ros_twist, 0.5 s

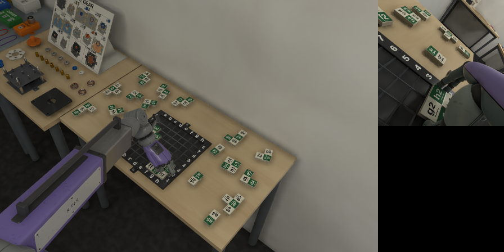R 640 -17 823, -1 -1 -100, -19 -98 1, 59, tips 16 9 122, 24 84 123, 6 83 123, -8 28 64, -17 31 56. Base. Camera 17 -455 1907, 59 32 -74, 50 -87 2

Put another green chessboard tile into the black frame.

twist: {linear: {x: 0.000, y: -0.002, z: 0.035}, angular: {x: 0.00, y: 0.00, z: 0.00}}
gripper: {position: 0.067}
thumb: {thumb_x: 0.001, thumb_y: -0.001, thumb_z: 0.001}
index: {index_x: 0.000, index_y: 0.004, index_z: 0.000}
middle: {middle_x: 0.000, middle_y: 0.005, middle_z: 0.000}
ring: {ring_x: -0.002, ring_y: 0.005, ring_z: 0.025}
little: {little_x: 0.000, little_y: -0.001, little_z: 0.022}
cmd_vel: {linear: {x: 0.000, y: 0.000}, angular: {z: 0.000}}
